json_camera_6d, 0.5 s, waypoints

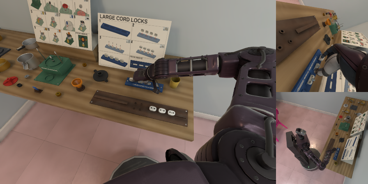R 14 -52 629, 9 24 97, -97 -21 14, 25, tips 13 13 104, 12 65 105, 6 37 62, -8 33 56, -18 33 50. Base. Head -22 54. Camera 551, 0 -58 -81
{"arm": {"position": [0.014, -0.052, 0.629], "rotation": [-0.232, 0.950, -0.210, -0.968, -0.206, 0.142], "gripper": 0.025, "thumb": [0.013, 0.013, 0.104], "index": [0.012, 0.065, 0.105], "middle": [0.006, 0.037, 0.062], "ring": [-0.008, 0.033, 0.056], "little": [-0.018, 0.033, 0.050]}, "base": [0.000, 0.000, 0.000], "head": [-0.389, 0.951]}

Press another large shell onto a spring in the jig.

{"arm": {"position": [0.115, 0.030, 0.575], "rotation": [-0.243, 0.648, -0.722, -0.969, -0.201, 0.145], "gripper": 0.025, "thumb": [0.012, 0.013, 0.104], "index": [0.012, 0.066, 0.105], "middle": [0.006, 0.037, 0.062], "ring": [-0.008, 0.034, 0.055], "little": [-0.018, 0.034, 0.050]}, "base": [0.000, 0.000, 0.000], "head": [-0.388, 0.951]}
